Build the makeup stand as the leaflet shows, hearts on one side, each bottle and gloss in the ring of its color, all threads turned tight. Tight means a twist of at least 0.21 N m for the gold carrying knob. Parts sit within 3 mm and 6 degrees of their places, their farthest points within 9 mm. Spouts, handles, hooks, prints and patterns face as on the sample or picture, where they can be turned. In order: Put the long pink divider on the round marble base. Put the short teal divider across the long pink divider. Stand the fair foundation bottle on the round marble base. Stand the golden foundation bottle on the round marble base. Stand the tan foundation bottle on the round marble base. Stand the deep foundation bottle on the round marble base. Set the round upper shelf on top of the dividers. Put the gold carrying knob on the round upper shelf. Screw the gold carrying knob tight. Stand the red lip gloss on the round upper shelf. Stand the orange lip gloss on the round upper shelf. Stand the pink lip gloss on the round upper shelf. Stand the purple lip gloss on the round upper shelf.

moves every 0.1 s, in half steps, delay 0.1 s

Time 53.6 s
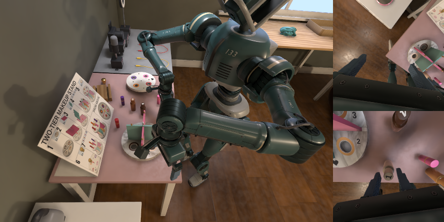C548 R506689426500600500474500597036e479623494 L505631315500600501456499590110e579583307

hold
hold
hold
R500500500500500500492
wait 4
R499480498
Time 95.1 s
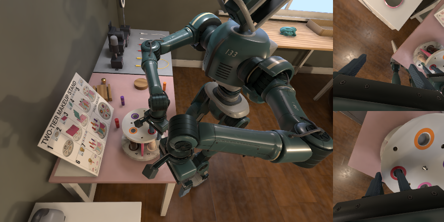C548 R497670367500600502429498571036e487609440 L510631304500600501456499590110e585585305

hold
hold
hold
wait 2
R500484500
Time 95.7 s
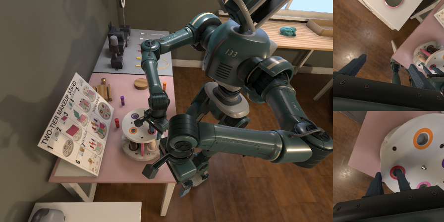C548 R497670367499600502429498571036e487608440 L510631304500600501456499590110e585585305

R498466501500502500515
R491448511500506500500
R482442526498510501500
R461454552498516504500
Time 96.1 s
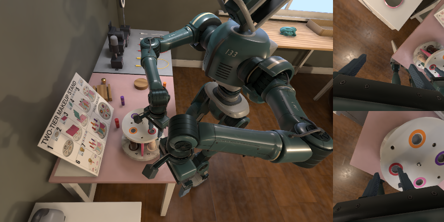C548 R496665368499600502430498571046e486605441 L510631304500600501456499590110e585585305

R447472573498522504500
R439492586497526502500
R438506589497528502500
R438514589498530504500
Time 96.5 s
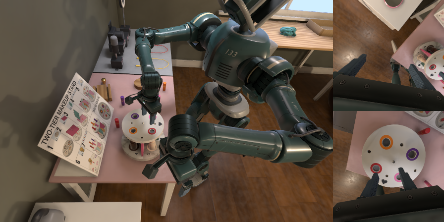C548 R486657382497600500442498582051e478601456 L510631304500600501456499590110e585585305

R436514588497532507500
R437516587497534507500
R437516587497536507500e494498588
R437516587499538506500
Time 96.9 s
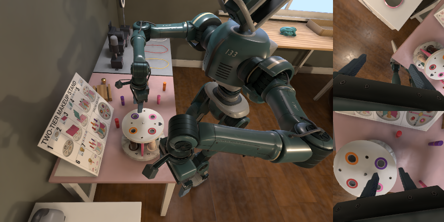C548 R472660401492600498463499593051e474602476 L510631304500600501456499590110e585585305

R437514590500540507500
R437514590499542508500
R437514587499542508500
R437516590500542507500
